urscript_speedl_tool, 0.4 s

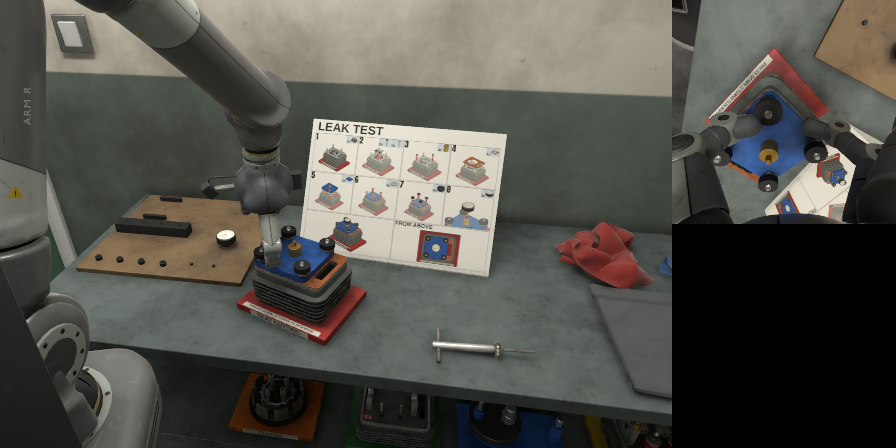R -126 498 740, -1 100 5, -23 -5 97, 43, tips 0 -36 159, 30 125 157, 0 30 160, -30 125 157. Base. Camera 622, 0 52 86, 100 0 0

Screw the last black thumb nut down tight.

speedl(in_tool([0.067, -0.004, -0.003, 0.02, 0.00, -0.03]), a=5)
rq_move(187)
set_thumb([0.000, 0.003, -0.002])
set_index([0.000, 0.000, 0.000])
set_middle([0.000, 0.004, 0.001])
set_ring([0.000, 0.000, 0.000])
set_base([0.000, 0.000, 0.006])
